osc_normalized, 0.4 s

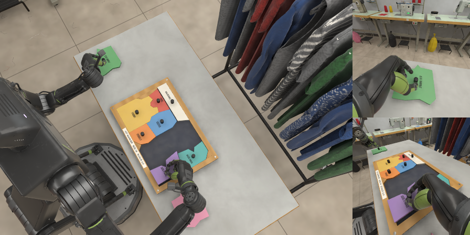R 327 -302 56, -32 55 -77, 87 50 -1, 4, tips 15 32 124, 16 58 126, 7 44 66, -10 42 58, -22 41 53. L 427 290 55, 58 16 -80, 26 -97 0, 17, tips 15 -24 124, 15 -69 125, 6 -43 74, -10 -40 66, -21 -39 59. Base. Camera 212 -477 1336, 21 24 -95, 74 -67 0

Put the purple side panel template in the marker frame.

[0.002, 0.002, -0.021, 0.000, 0.000, 0.000, 1.00, 0.000, 0.000, 0.000, 0.000, 0.000, 0.000, 0.000, 0.000, 0.000, 0.000, 0.000, 0.000, 0.000, 0.000, 0.000, 0.000, 0.000, 0.000, 0.000, 0.000, 0.000, 0.66, 0.000, 0.000, 0.000, 0.000, 0.000, 0.000, 0.000, 0.000, 0.000, 0.000, 0.000, 0.000, 0.000, 0.000, 0.000, 0.000, 0.000, 0.000]
